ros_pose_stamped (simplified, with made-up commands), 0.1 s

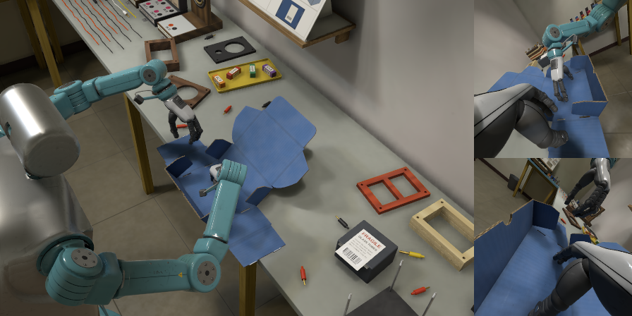R 593 -2 795, 2 3 -100, 29 96 3, 96, tips 15 -13 122, 22 106 124, 4 107 125. L 576 177 895, -8 -9 -99, -50 87 -4, 41, tips 15 -19 124, 21 -74 125, 4 -75 125. Base. Camera 96 -887 1969, 38 59 -71, 84 -54 -1
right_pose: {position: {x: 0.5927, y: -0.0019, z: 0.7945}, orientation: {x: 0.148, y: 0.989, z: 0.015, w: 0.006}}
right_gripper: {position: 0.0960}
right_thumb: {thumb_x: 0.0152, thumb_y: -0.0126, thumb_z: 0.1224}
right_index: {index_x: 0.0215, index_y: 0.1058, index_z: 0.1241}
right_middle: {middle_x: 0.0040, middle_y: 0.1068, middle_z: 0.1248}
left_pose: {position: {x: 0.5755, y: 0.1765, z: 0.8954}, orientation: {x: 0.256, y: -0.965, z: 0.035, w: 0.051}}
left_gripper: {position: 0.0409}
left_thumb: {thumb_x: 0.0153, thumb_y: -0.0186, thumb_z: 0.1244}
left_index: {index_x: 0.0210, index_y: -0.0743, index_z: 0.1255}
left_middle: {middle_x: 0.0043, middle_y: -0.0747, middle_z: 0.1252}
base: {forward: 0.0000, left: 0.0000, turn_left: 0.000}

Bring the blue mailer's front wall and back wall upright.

right_pose: {position: {x: 0.5920, y: -0.0025, z: 0.7810}, orientation: {x: 0.148, y: 0.989, z: 0.013, w: 0.001}}
right_gripper: {position: 0.0888}
right_thumb: {thumb_x: 0.0142, thumb_y: -0.0063, thumb_z: 0.1235}
right_index: {index_x: 0.0216, index_y: 0.1058, index_z: 0.1242}
right_middle: {middle_x: 0.0040, middle_y: 0.1033, middle_z: 0.1264}
left_pose: {position: {x: 0.5953, y: 0.1642, z: 0.8941}, orientation: {x: 0.208, y: -0.978, z: 0.024, w: -0.009}}
left_gripper: {position: 0.0300}
left_thumb: {thumb_x: 0.0157, thumb_y: -0.0232, thumb_z: 0.1239}
left_index: {index_x: 0.0210, index_y: -0.0693, index_z: 0.1250}
left_middle: {middle_x: 0.0043, middle_y: -0.0725, middle_z: 0.1248}
